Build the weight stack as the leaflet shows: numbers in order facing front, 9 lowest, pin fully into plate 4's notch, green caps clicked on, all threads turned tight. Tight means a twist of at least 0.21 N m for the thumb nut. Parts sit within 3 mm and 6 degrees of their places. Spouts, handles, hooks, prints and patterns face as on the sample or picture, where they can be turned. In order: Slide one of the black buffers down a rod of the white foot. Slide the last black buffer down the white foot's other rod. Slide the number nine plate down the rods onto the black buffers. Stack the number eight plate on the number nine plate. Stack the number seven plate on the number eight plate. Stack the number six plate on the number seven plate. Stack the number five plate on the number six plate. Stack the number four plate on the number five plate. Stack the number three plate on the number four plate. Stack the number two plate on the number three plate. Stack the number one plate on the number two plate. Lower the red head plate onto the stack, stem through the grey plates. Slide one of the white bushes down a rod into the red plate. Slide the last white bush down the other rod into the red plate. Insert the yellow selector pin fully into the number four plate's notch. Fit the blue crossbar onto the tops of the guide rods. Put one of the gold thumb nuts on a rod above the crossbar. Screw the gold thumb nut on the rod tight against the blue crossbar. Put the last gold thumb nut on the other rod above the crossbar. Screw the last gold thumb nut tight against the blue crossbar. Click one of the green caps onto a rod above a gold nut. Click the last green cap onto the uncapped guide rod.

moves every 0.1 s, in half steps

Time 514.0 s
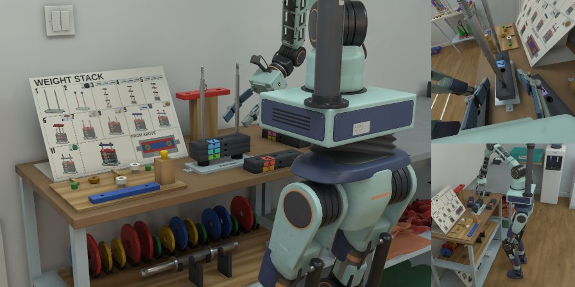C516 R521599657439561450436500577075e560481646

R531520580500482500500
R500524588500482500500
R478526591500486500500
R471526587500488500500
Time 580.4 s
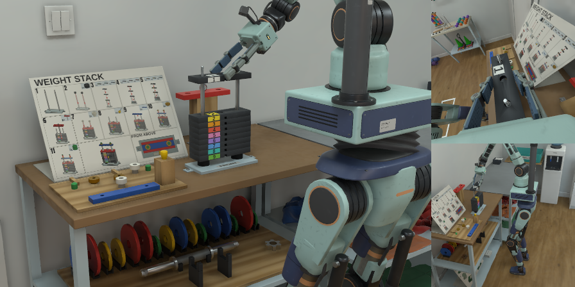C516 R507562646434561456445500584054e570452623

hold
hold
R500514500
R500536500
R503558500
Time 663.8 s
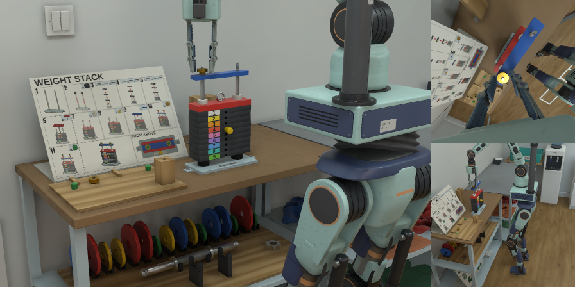C516 R492556636499600501600501494038e561443601

R501500501500394500500
R500502500500396500500
R500500500500396500500
R500500500499394499500
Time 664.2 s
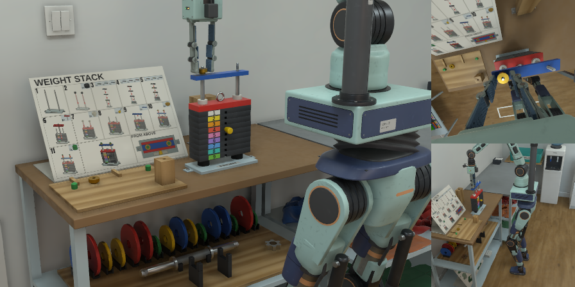C516 R492556637499600501574500567038e563443604

R500500500500394500500
R500500500500398500500
R501500501500396500500
R500500500500394500500e513510529
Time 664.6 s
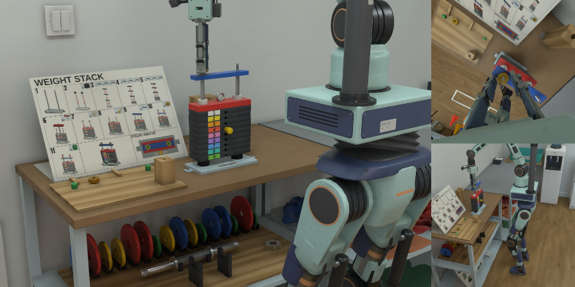C516 R492556637499600500505500600038e565444608

R500500500500396500500
R501500501500396500500
R500502500500396500500
R500502500500396500500
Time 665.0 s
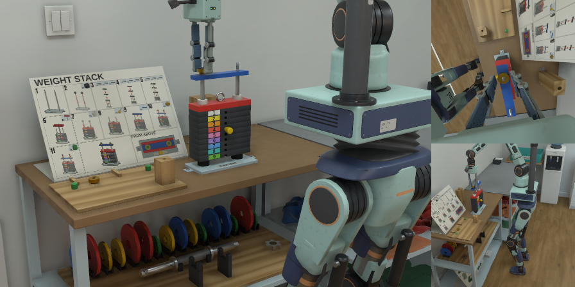C516 R492556637500600500432500573038e568447614

R500500500500396500500
R500500500500396500500e518518537
R500500500500394500500
R499500501500396500500
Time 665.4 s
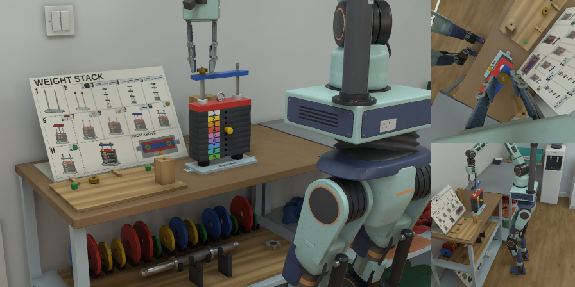C516 R492556637500600500400500503038e571451622

R499500501500394500500
R500500500500396500500
R500500500500396500500
R500500500500396500500e517536544
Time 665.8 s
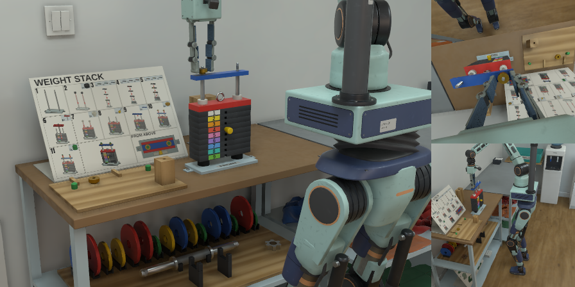C516 R492556637500600501422501438038e575456630

R499502499500404500500
R500502500500440500500
R499500499500478500500
hold
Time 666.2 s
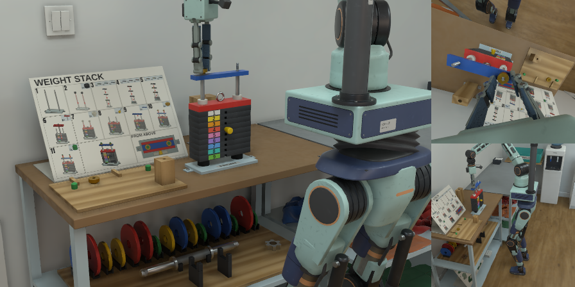C516 R492556637500600501458501409038e576461636

hold
R501500501499518501462
R501500499500538500500
R501500499500564500500
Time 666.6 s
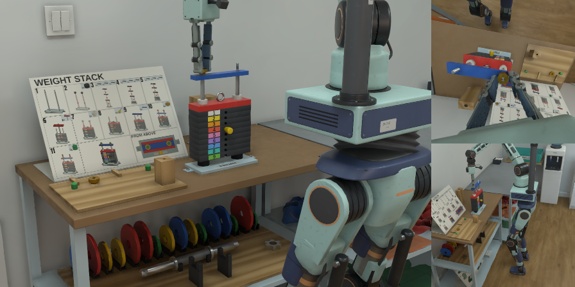C516 R492556637500600501441501419029e576460634

R500500500500590500500
R500500500500604500500
R500500500500604500500
R500500500500604500500
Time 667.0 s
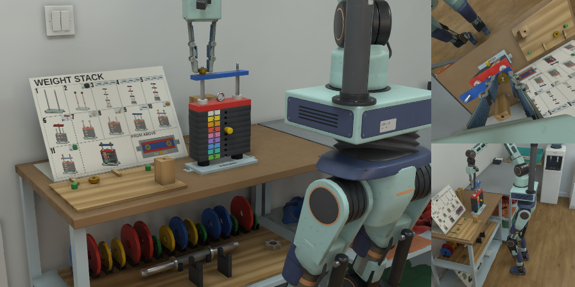C516 R492556637500600500401500483029e573453626

R501500501500604500500e486480467
R501500501500604500500
R501500501499606499500
R501500501499604499500
